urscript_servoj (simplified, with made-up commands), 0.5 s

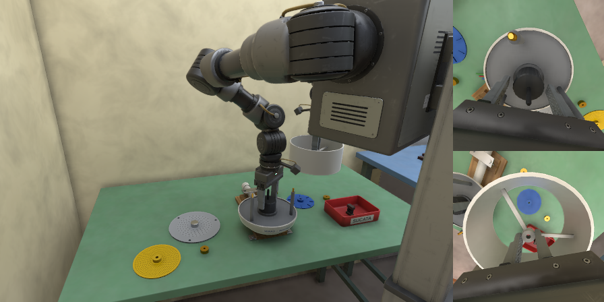R joints 93 23 -115 139 -72 -16 1, 337 -186 245, 0 0 -100, 36 -93 0, 25. L joints 83 -3 -131 110 -54 -20 -148, 342 57 113, 0 0 -100, -22 98 0, 74. Torso joints 915. Base. Camera -210 676 596, 73 -58 -35, -62 -78 0
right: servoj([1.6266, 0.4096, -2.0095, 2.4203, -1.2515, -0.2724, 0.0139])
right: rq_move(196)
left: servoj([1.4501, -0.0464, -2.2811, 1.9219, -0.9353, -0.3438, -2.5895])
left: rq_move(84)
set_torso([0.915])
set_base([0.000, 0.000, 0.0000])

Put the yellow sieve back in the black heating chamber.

right: servoj([1.6285, 0.4078, -2.0085, 2.4209, -1.2520, -0.2701, 0.0164])
right: rq_move(255)
left: servoj([1.6226, -0.0110, -2.1762, 2.1122, -1.0142, -0.2554, -2.4149])
left: rq_move(158)
